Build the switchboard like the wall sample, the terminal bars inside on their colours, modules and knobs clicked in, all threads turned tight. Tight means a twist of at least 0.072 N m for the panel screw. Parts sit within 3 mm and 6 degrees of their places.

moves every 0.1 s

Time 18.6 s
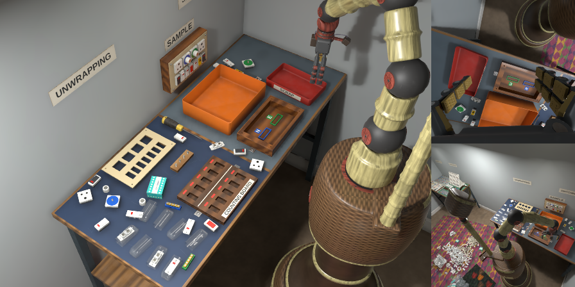C549 R601808610500600500477500403132e619674527

R499500499
R498503499
R498510499e500514513
R498518499e501522512
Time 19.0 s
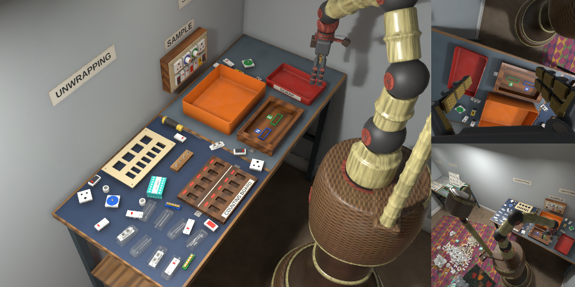C549 R601811610500600500477500403132e619675527

R498521498e501527511
R498516499e501522511
R499508499e501514512
hold
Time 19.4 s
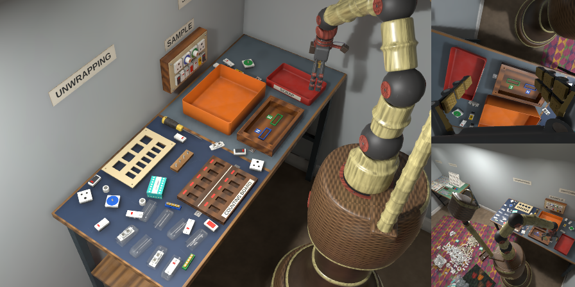C549 R601816610500600500477500403132e619682527

hold
R498501499
hold
hold
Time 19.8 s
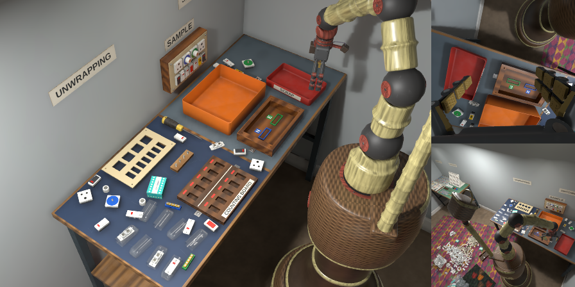C549 R601816610500600500477500403132e619682527

B501497500
B504487500
B508472500
B511458500
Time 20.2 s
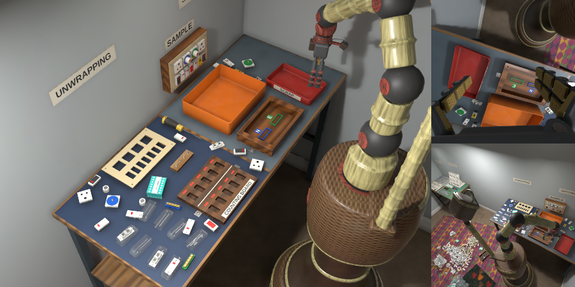C549 R600816616500600501477501403132e619682533

B514448500
B516442500
B516442499
B514448499
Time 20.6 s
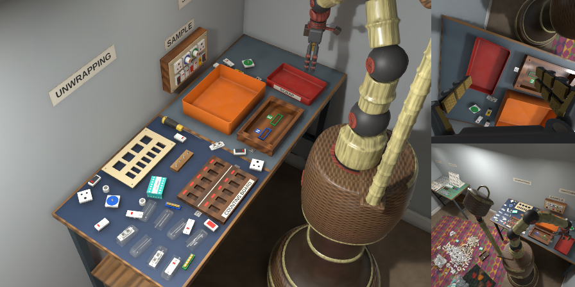C549 R599817641500600499476499403132e618683558

B511459500
B508473500
hold
hold
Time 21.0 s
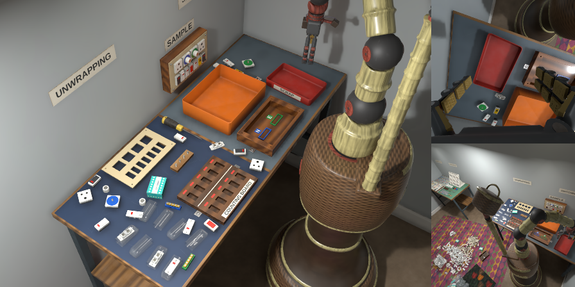C549 R599817650500600499476500403132e618682569

hold
hold
hold
hold
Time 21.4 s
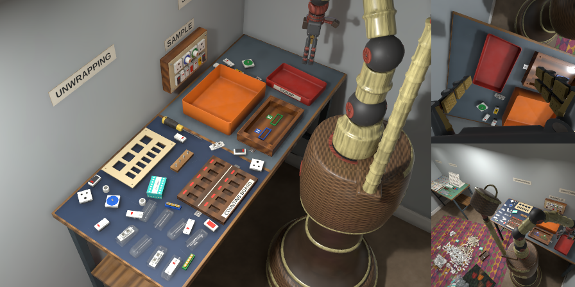C549 R599817650500600500476500403132e618683570

hold
hold
R499480496500498500460
R495466492500494500460
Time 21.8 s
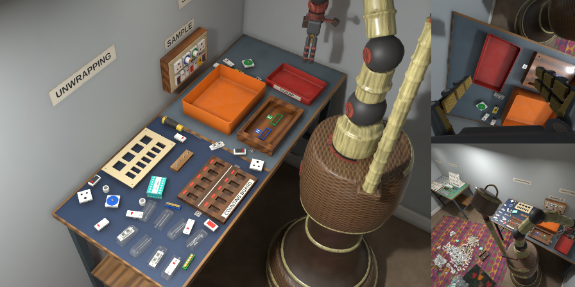C549 R599813649500600499478499402132e618682569

R480471476501485500460
R465492457500477500500
R455507447500473500500
R452510447499472501460
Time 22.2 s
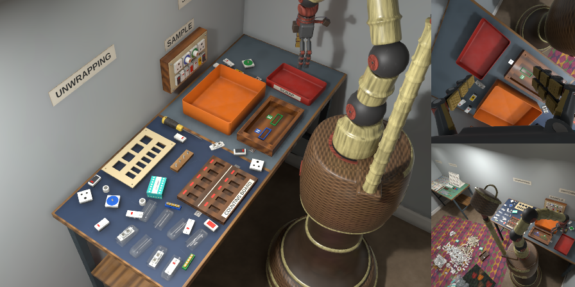C549 R585810633501600501509501400120e617679557

R453511447499471501460
R454511447499471501460
R455511446499471501460
R454510446499471501460
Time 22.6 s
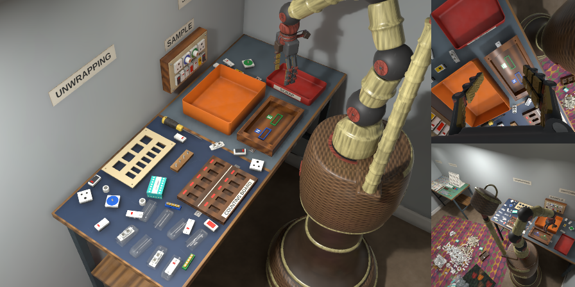C549 R566815612501600501547500412083e614678549

R454510446499471501460
R454511446499471501460
R454511446499471501460
R454511446498471501460
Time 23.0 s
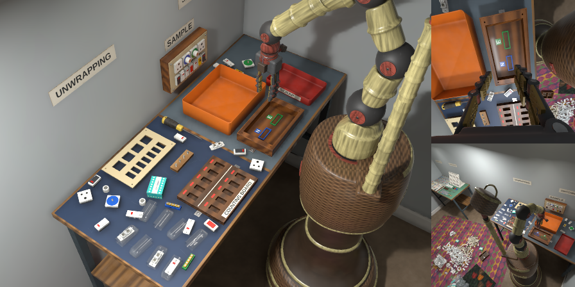C549 R548820591502600501578500437047e610679546

R453511447498471502464
R453511447498471502500
R453511447499471502500
R454511447499471501500
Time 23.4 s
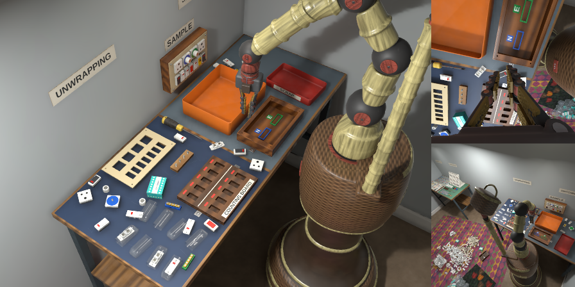C549 R529824570501600501596500473015e600681543

R454511447499471501500
R454511447498471501500
R454511447498471501500
R454511447498471501500
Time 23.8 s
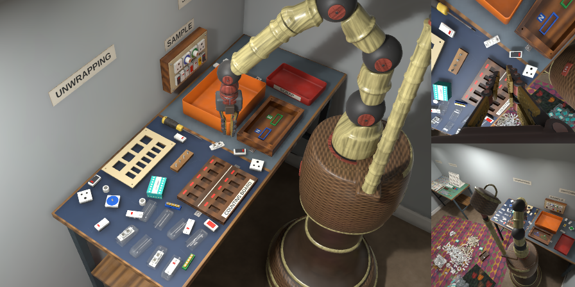C549 R511829549501600501599499512016e586685539

R454511447499471501500
R454511448499471502500
R454511448498471502500
R454511448498471501500
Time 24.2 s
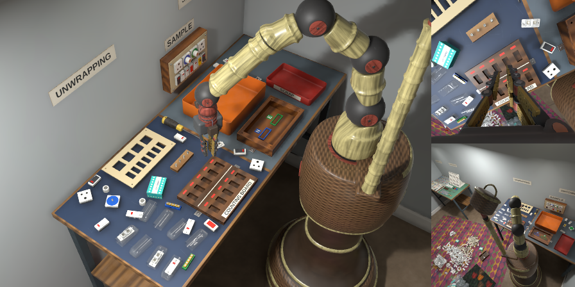C549 R492834527501600501587499550016e571692531

R454511448499471501500
R453511448499471501500
R454510448499471501500
R455512450499471501500
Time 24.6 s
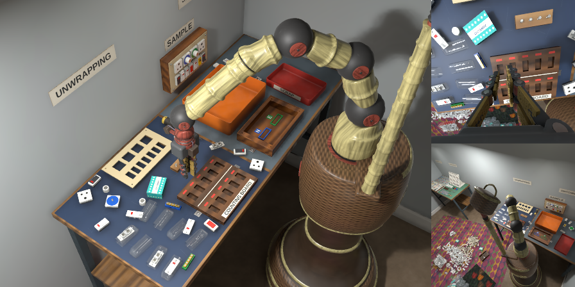C549 R474839506501600501560498580016e556703521

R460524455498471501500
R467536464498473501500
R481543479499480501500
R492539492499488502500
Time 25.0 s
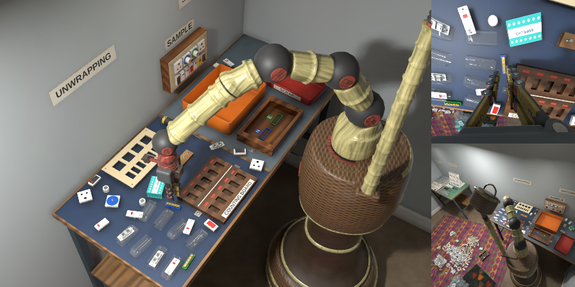C549 R462853493502600501532499595016e544717513

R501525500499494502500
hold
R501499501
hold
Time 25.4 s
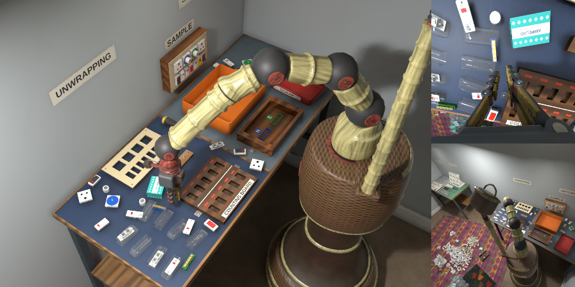C549 R463857494500600500528500596016e542720512

hold
R489495499
R478492498
R471495497500501500500
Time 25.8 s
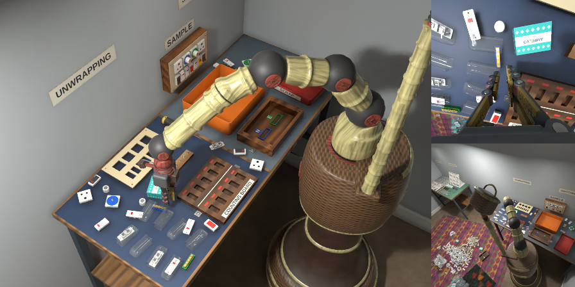C549 R456856493500600500528500596016e540722512

R475503498
R484503499
R495500500
hold
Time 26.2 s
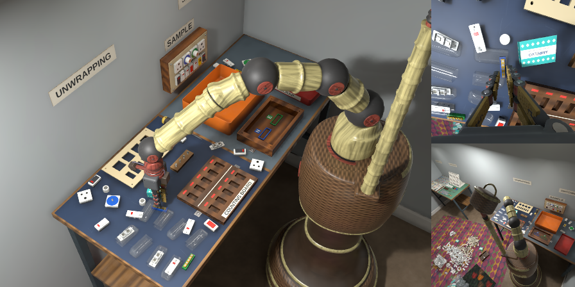C549 R450858492501600500529500596016e535728511

hold
hold
hold
hold
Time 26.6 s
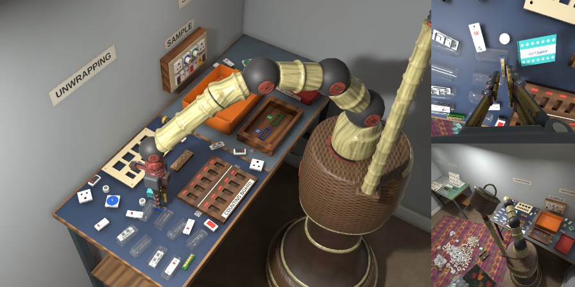C549 R451858492500600500529500596016e536728511

R501497501
hold
hold
R502498501
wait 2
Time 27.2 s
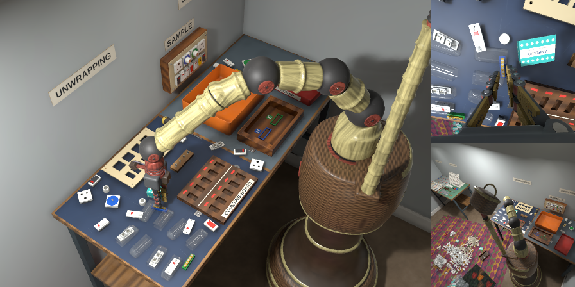C549 R451857492500600500529500596016e536728511

R502508501
R502517500
R502522500
R500516500
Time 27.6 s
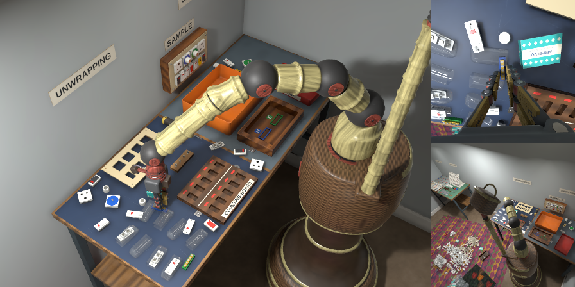C549 R451863492500600500529500596016e534731511

R502508501
R502501501
hold
hold
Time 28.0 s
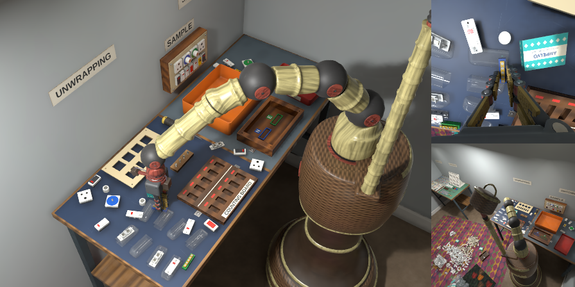C549 R451866492500600500529500596016e533733511

hold
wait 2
R502497501
hold
hold
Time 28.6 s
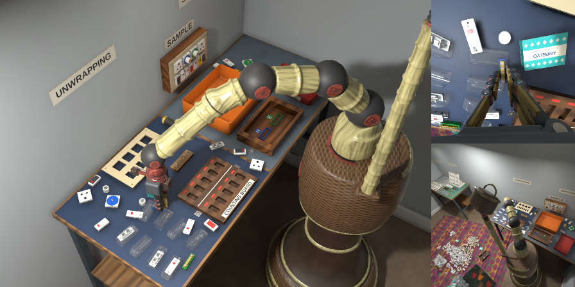C549 R451866492500600500529500596016e534732511

hold
R501498500499500500484
hold
hold
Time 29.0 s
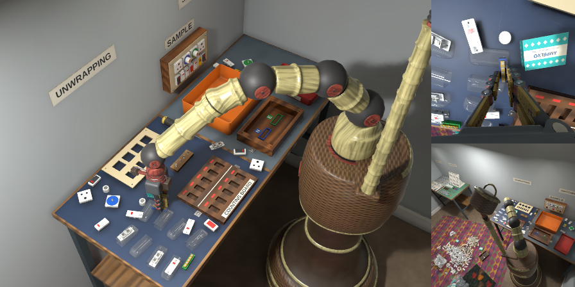C549 R451866492500600499529501596016e533732511

hold
R502498501
hold
hold
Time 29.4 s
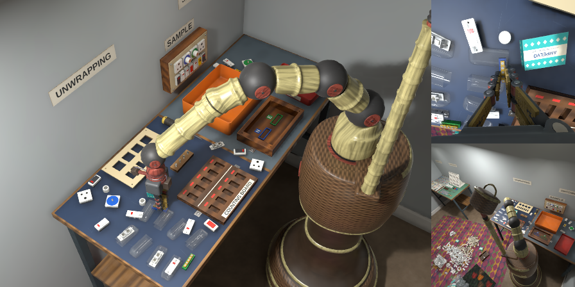C549 R451866492500600499529501596008e534732511

hold
hold
hold
R501495501
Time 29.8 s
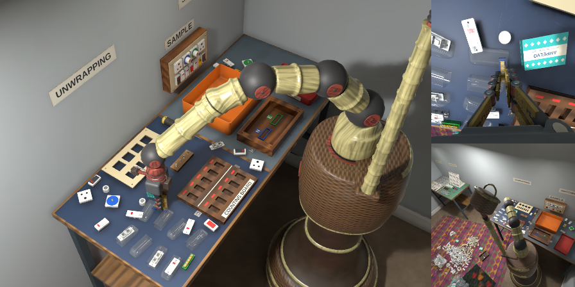C549 R451866492500600499529501596008e534732511

R501481501
R501464501500502500500
R503446502500508500500
R508440506500515500500
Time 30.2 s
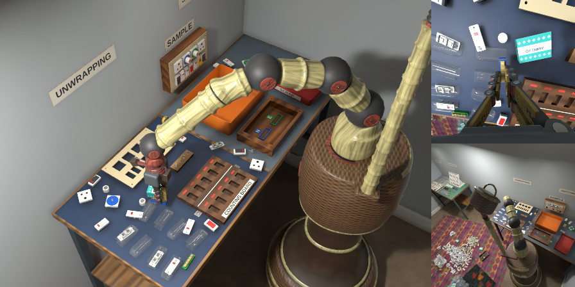C549 R452851492500600499536501593008e537725512

R520447518500519500500
R534462531500521499500
R544481541500522499500
R548492544500523499500
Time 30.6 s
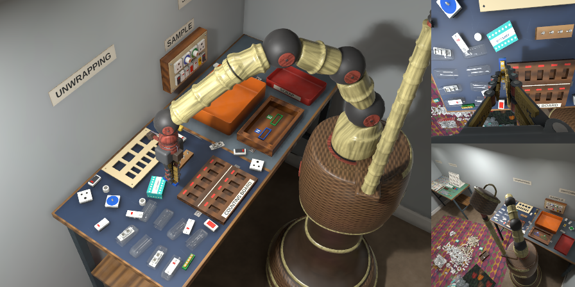C549 R465838505499600499561501579008e549709518

R550499545501523499500
R549499545501522499500
R550499545501522499500
R550499545500522499500
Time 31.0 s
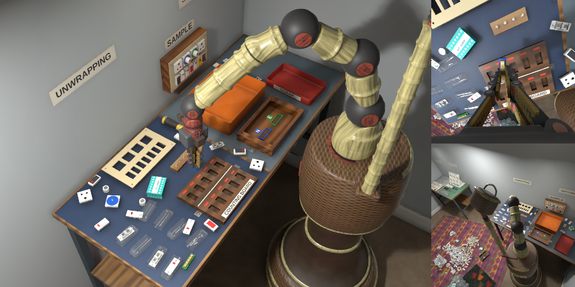C549 R484838523499600499583501556008e561699527

R550499545500522499500
R550499545500522499500
R550500546501522499500
R550500546501522499500
